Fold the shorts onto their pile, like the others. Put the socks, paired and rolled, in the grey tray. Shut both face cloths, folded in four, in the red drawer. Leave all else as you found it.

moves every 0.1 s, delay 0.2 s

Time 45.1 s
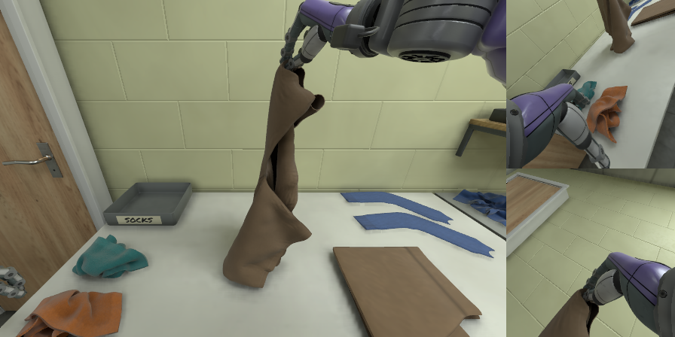C525 R518492356466557575476418552000t516539625i522553626m510555627r488547621e602498265 L381592300500600500450501413096t515512623i521394624m504394625r487393622e376533208 E500525

R506509506499501500500 L515499505t500496501i500504501m500504500r500505500
R512519512499503500500 L531498510t500490501i500510501m500510500r500510500
R516524516499504500500 L538497512t500489501i500512501m500512500r500512500
R516523515499503500500e505518507 L537497512t500488500i500512500m500512500r500512500
R515522514499503500500e505517506 L536498511t500488500i500511500m500512500r500512500
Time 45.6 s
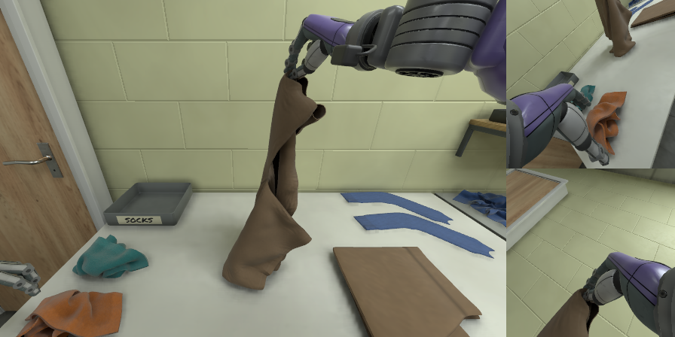C525 R522498359468558575477419554000t516539625i522553626m510555627r488547621e603500266 L390591303500600500450500413089t515505624i521402626m504401625r488401622e376533209 E500525

R514522514499504500500 L537498511t500488500i500511500m500512500r500512500
R514522514499504500500 L536497511t500488500i500511500m500512500r500512500
R515523515499503500500 L537498511t500494500i500502500m500501500r500505500
R515523515499503500500 L537497512t501482498i500509499m500504499r500504500
R515523515499504499500 L537498512t500499500i500502500m500503500
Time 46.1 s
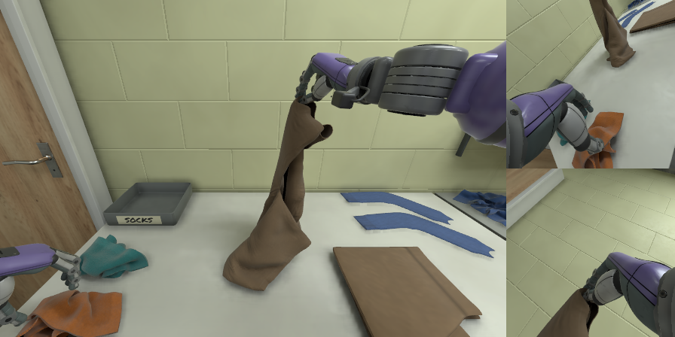C525 R530510367473560575481420557000t516539625i522553626m510555627r488547621e605508269 L409590308500600500450500413053t515487624i521420626m504419625r488419622e375534217 E500525

R514523515499504499500 L536498511500501500500t500493499i500506499
R514523515499504500500 L537498511t499506500i500499500
R515523515499503500500 L537497512t500504500i500499500
R515523515499503500500 L537497512
R515523515499504500500 L537497512
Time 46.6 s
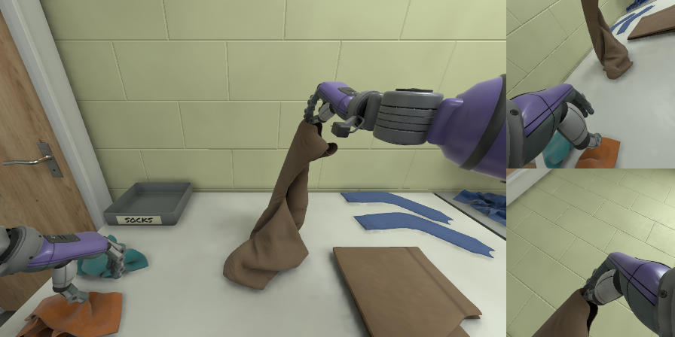C525 R538522375479562576484421560000t516539625i522553626m510555627r488547621e606515271 L429589315500600500449500414043t515481624i521424625m504422625r488421622e375537231 E500525

R514522514499504500500 L537497511e509504535
R514523515499504499500 L537498511e511504535
R514522514499503499500 L535497511e513505534
R515522515499503500500 L536498511e515505535
R515522514499504500500 L535498511
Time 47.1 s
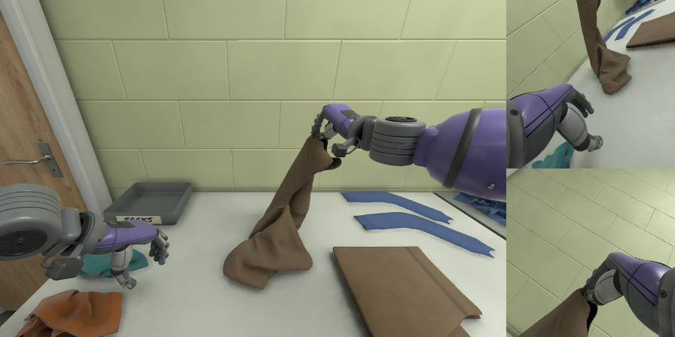C525 R546535383484563576487423562000t516539625i522553626m510555627r488547621e605521274 L449587321500600500449500414047t515484624i521423625m504422625r488421622e379541249 E500525

R509513508 L521499507
L507499502
hold
hold
hold
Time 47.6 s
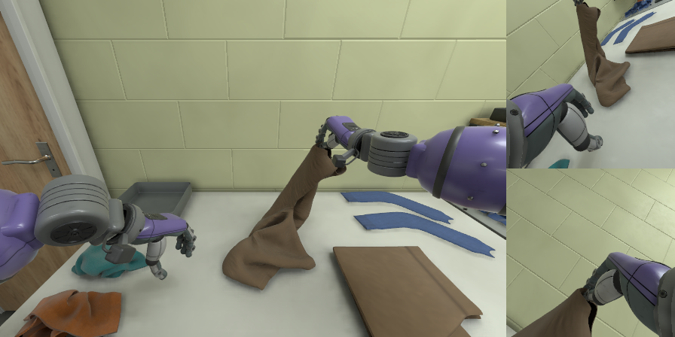C525 R551542388487564576490423563000t516539625i522553626m510555627r488547621e605526276 L460586324500600500449500414047t515484624i521423625m504422625r488421622e385542262 E500525

hold
E500504
E500523
E500552
E500577
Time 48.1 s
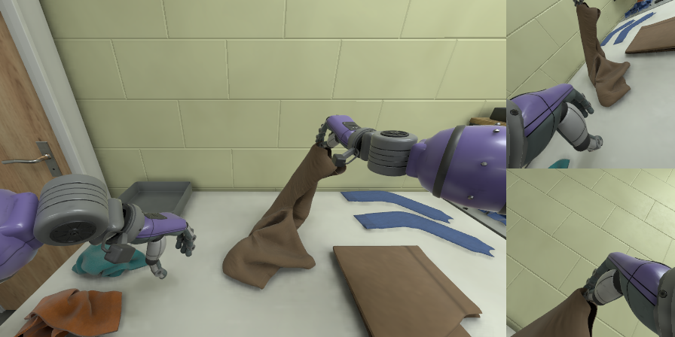C525 R551541388487564576490423563000t516539625i522553626m510555627r488547621e605525276 L460586324500600500449500414047t515484624i521423625m504422625r488421622e385542262 E500526

E500583
E500566
hold
hold
hold
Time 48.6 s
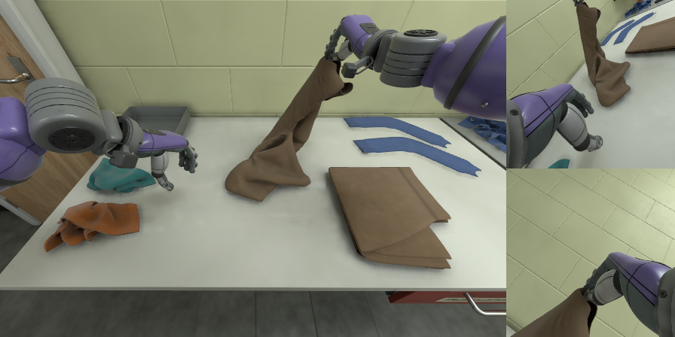C546 R551534391487564576490423563000t516539625i522553626m510555627r488547621e605518279 L461579327500600500449500414047t515484624i521423625m504422625r488421622e385535265 E500546

hold
hold
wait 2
L516506505500498500500
L531512510500495500500
L538514512500494500500
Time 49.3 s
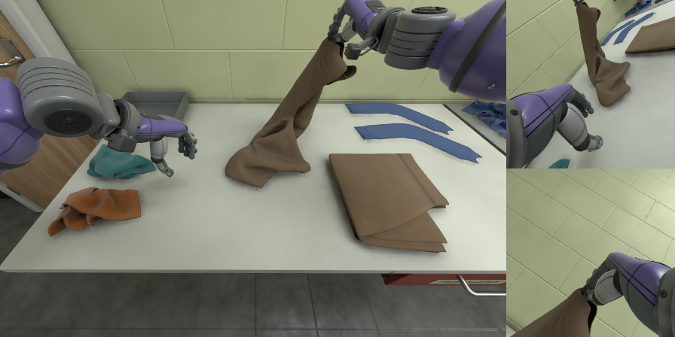C548 R551534391487564576490423563000t516539625i522553626m510555627r488547621e605518279 L461579328500600500450500414047t515484624i521423625m504422625r488422622e385534266 E500548

L538514511500494500500
L537514511500494500500
L537514511500494500500
L538514511501494500500e533509526
L538514511501494500500e535508524
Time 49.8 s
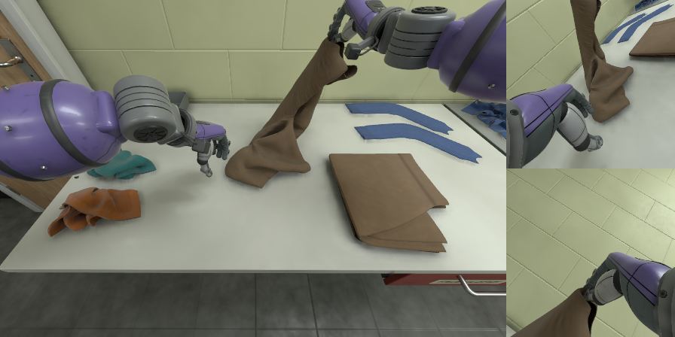C548 R551534391488564576490423563000t516539625i522553626m510555627r488547621e605518279 L481586334500600500459500409047t515484624i521423625m504422625r488422622e399541282 E500548

L537513511500494500500e537509522
L534514510500494500500e536511518
L525517507e525511510
L514522504e514512503
L508523503e508512500
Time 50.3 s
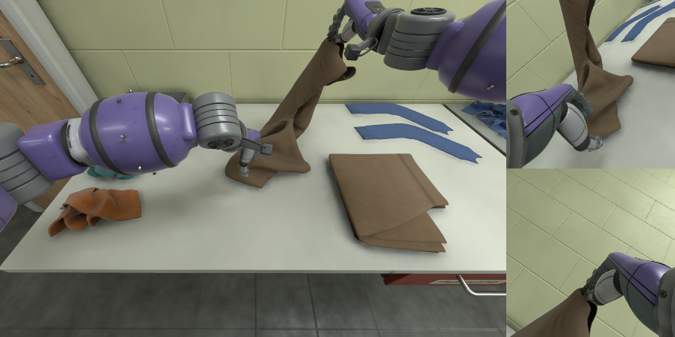C548 R551534391488564576490423564000t516539625i522553626m510555627r488547621e605518279 L500594340500600499469499405047t515484624i521423625m504422625r488422622e418546294 E500548

L507523502e508512500
L504519502
L502517501
L500515500
L500514499
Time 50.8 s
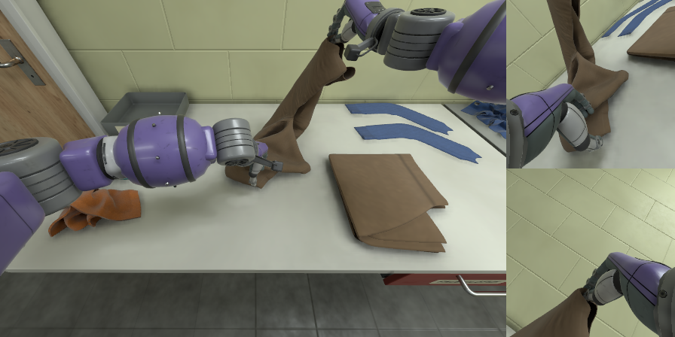C548 R551534391487564576490423563000t516539625i522553626m510555627r488547621e605518279 L504606341500600500470500405047t515484624i521423625m504422625r488422622e424552295 E500548

L500511500
L500507500
L500505500
L499504500
L500503500
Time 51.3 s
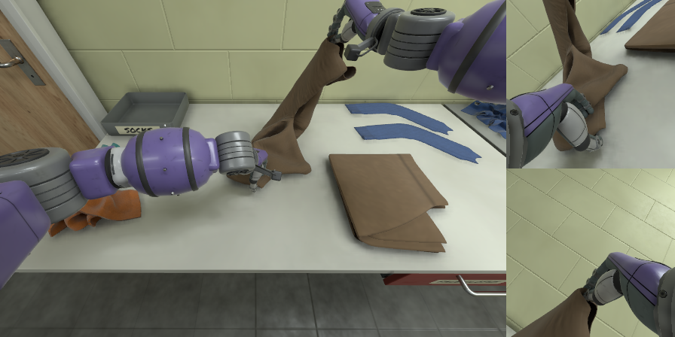C548 R551534391487564576490423563000t516539625i522553626m510555627r488547621e605518279 L504611341500600500469500405047t515484624i521423625m504422625r488422622e425556294 E500548

hold
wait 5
Lt500497500i500503500m500503500r500504500
Lt500495500i500505500m500505500r500505500
Lm500505500r500505500
Lt500496500i500504500m500505500r500505500
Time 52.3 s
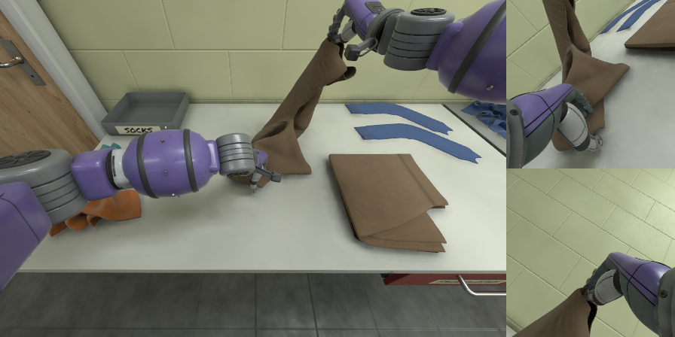C548 R551534391487564576490423563000t516539625i522553626m510555627r488547621e605518279 L504612341500600500470500405046t515484624i521423625m504423625r488422622e425556294 E500548

Lt500497500i500504500m500505500r500505500
Lt500497500i500504500m500505500r500505500
Lt499497500i500504500m500505500r500505500
Lt499497500i500504500m500505500r500505500
Lt500497500i500504500m500505500r500505500
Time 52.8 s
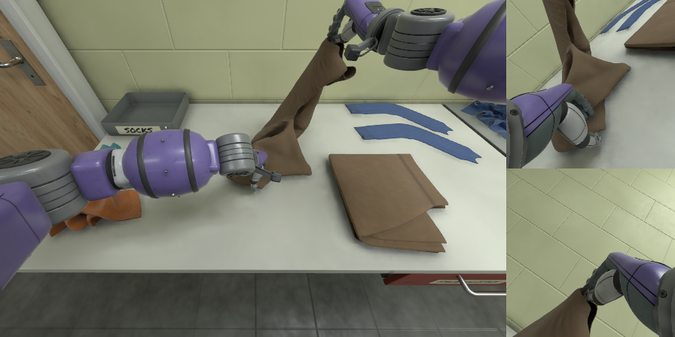C548 R551534391487564576490423563000t516539625i522553626m510555627r488547621e605518279 L504612341500600500469500405033t516478624i521430625m504430625r488430622e425556294 E500548

Lt500496500i500504500m500505500r500505500
Lt500496500i500504500m500505500r500505500
Lt500496500i500504500m500505500r500505500
Lt500496500i500504500m500506500r500505500
Lt500496500i500504500m500506500r500505500
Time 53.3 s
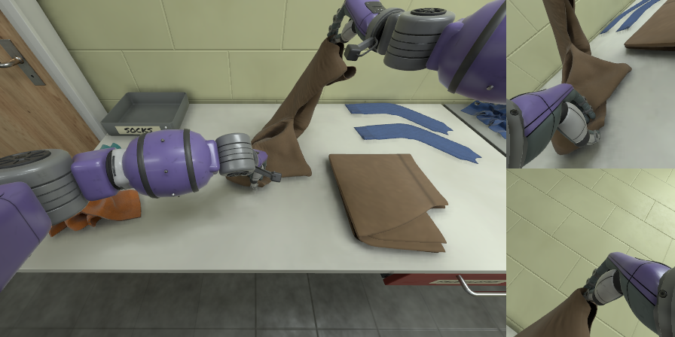C548 R551534391487564576490423563000t516539625i522553626m510555627r488547621e605518279 L504612341500600500469500405021t515473624i521437625m504437626r488438622e425556294 E500548

Lt500496500i500504500m500506499r500505500
Lt500496500i500504500m500506499r500506500
Lt500496500i500504500m500506500r500506500
Lt500496500i500505500m500505500r500506500
Lt500495500i500505500m500505500r500505500
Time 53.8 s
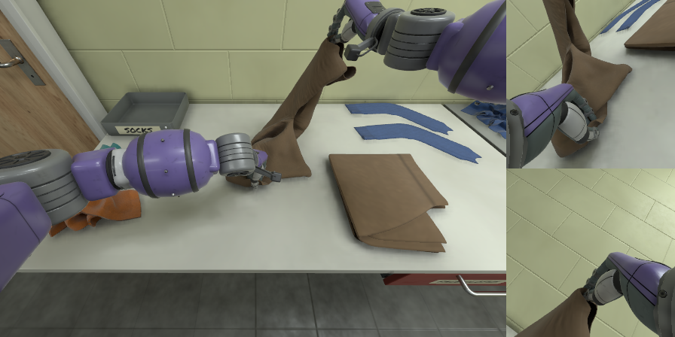C548 R551534391487564576490423563000t516539625i522553626m510555627r488547621e605518279 L504612341500600500469500405009t515468624i521443625m504445625r488446622e425556294 E500548

Lt500495500i500506500m500506500
Lt500493500i500506499
Lt500496499m500502499
Lt502479493i499512495m501507496
Lt504464484i498520491m501512494
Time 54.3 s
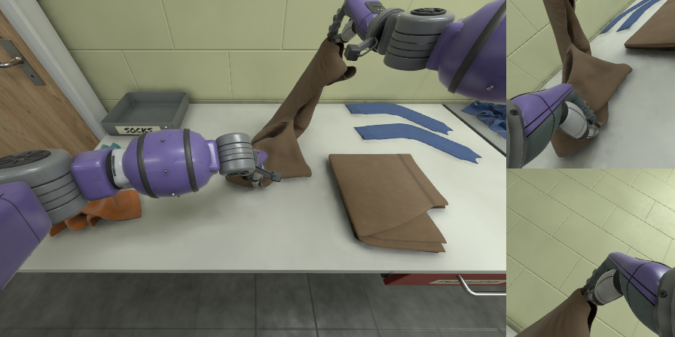C548 R551534391487564576490423563000t516539625i522553626m510555627r488547621e605518279 L504612341500600500469500405002t515466626i521448626m504451627r488453622e425556294 E500548

Lt506456476i497526487m502515492
L500502500i497525487
L500503500m499515491
hold
hold
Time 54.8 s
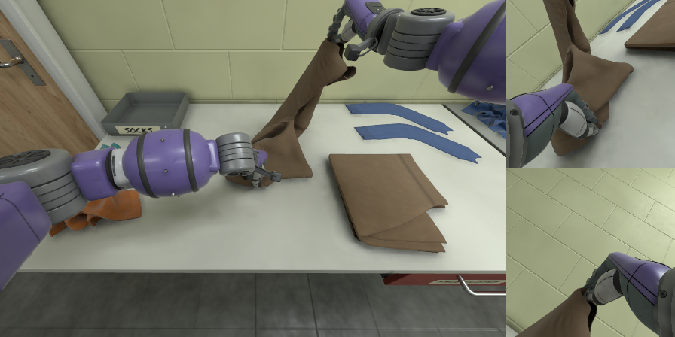C548 R551534391487564576490423563000t516539625i522553626m510555627r488547621e605518279 L504612341500600500469500405000t515464625i521450626m504451627r488453622e425556294 E500548

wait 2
L499496500
L499490500
L500486500
L499483500t507457476
R500496497500499500500 L493478502503500499500e490487500
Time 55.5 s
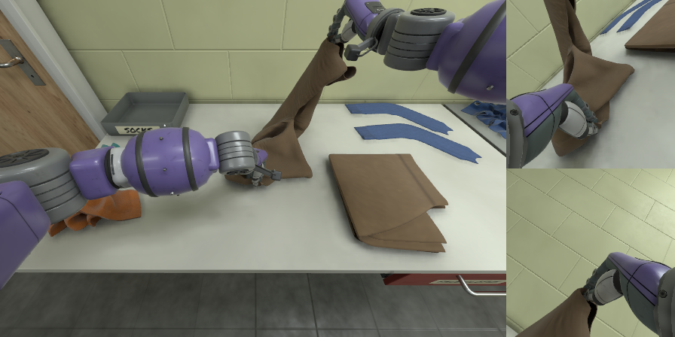C548 R551534391487564576490423563000t516539625i522553626m510555627r488547621e605518279 L504610341500600500470500405000t514463625i521450626m503451627r488453622e425556294 E500548

R501492494 L486474504505501498500
R501490492501499500500 L482472504506501498500i497525486
R501491491501499500500 L482471504506501498500
R501491492501498500500 L483472505506501498500
R502491493 L483472505506501498500i497525487
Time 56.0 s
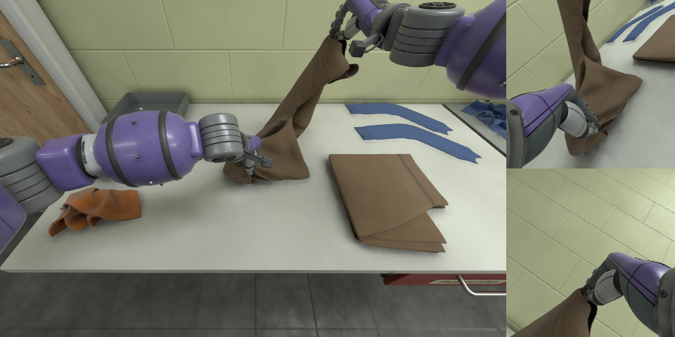C548 R552532389487564576489423563000t516539625i522553626m510555627r488547621e606517278 L499598343502600506469507405000t514463625i521450626m503451627r488453622e418550293 E500548

R502491492500499500500 L482471505506500498500e481486492
R502490492500499500500 L482472505506500498500e481485491
R502491492500498500500 L482472505506501498500
R501490492 L483472505506501498500
R501491492501499500500 L483472505506501498500
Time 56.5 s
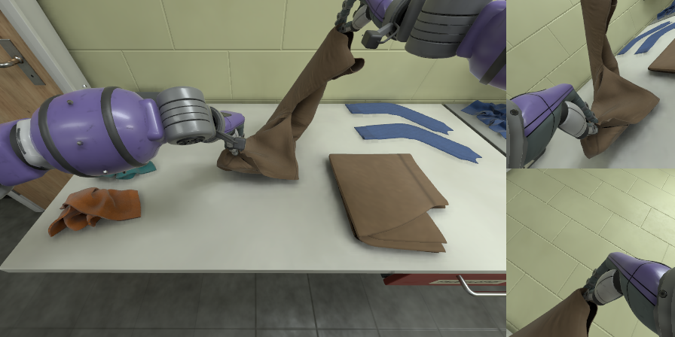C548 R552527385485563576487423562000t516539625i522553626m510555627r488547621e609514274 L490583346506598518468519407000t514463625i521450626m503451627r488453622e408543289 E500548

R501490492501499500500 L483472505506501498500
R502491493 L483473505506500498500
R501491492501498501500 L483472505506501498500
R501491492 L482472505506501498500
R502491492500499500500 L482472505506501498500e485488486
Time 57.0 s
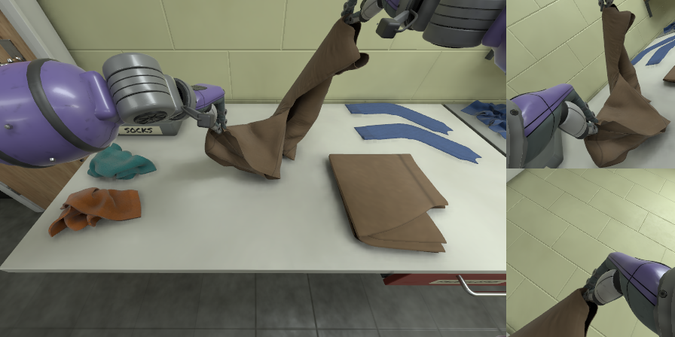C548 R553522381483563576486422561000t516539625i522553626m510555627r488547621e611512270 L481568349510595529468530410000t514463625i521450626m503451627r488453622e399538283 E500548

R502491492500499500500 L482472505506500498500
R501491492501498500500 L483472504506500498500
R502489492 L484471504507500498500
R502489492 L485471504507500497500
R501488492501499500500 L485470505507500497500
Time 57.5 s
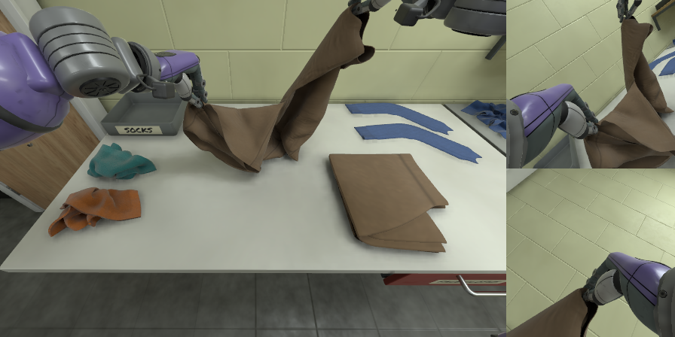C548 R554517377480562576485421560000t516539625i522553626m510555627r488547621e613510266 L472552352514591539468542415000t514463625i521450626m503451627r488453622e392533276 E500548

R501488492501498500500 L485471504507500497500
R502488493 L485471504507500497500
R502488492501499501500 L485471504508500497500e493492489
R501488492 L486471504508500498500
R501488492501498500500 L485472504507500498500
